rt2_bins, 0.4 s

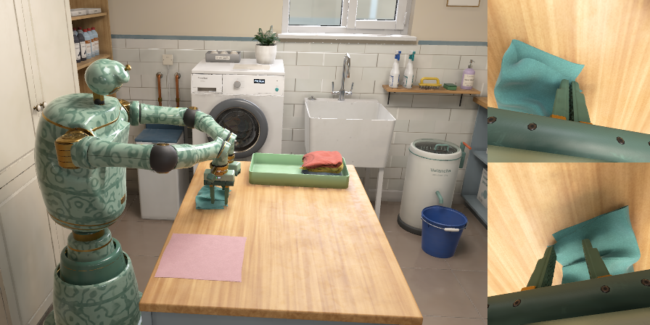R 546 -55 25, 0 4 -100, -100 3 0, 40. L 560 62 15, 0 -6 -100, 96 -28 2, 2. Base. Camera 703 -1603 778, -4 93 -36, 100 5 1

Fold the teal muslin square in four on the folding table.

0 133 129 125 128 131 141 162 128 128 128 128 128 128 242 128 128 128
